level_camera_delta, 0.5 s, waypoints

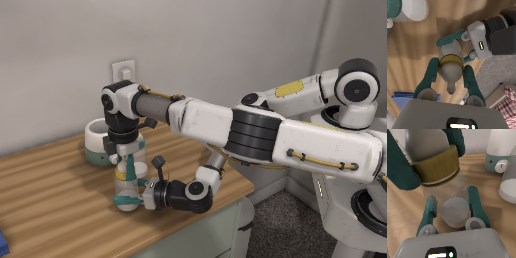R -148 605 667, -96 16 24, 24 0 97, 60. L -142 532 667, 0 100 0, 53 0 -85, 45. Camera 1531, 2 53 85, 100 -4 0

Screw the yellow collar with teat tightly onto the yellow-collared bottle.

R500500501501499500458 L500501499500546500490
